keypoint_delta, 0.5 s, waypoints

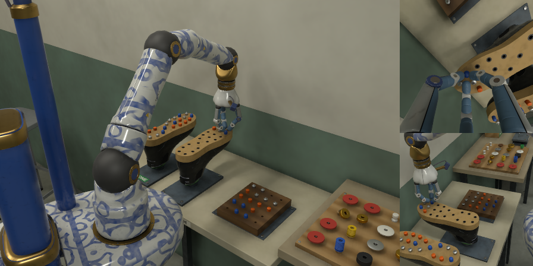R 76 675 1316, -1 100 -1, -95 0 31, 11, tips 0 -13 146, 12 7 146, -12 7 146. Base. Camera 862, -1 47 88, 100 2 0

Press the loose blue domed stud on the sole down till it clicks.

R500501501489499502510500495t500506500i493496500m507496500
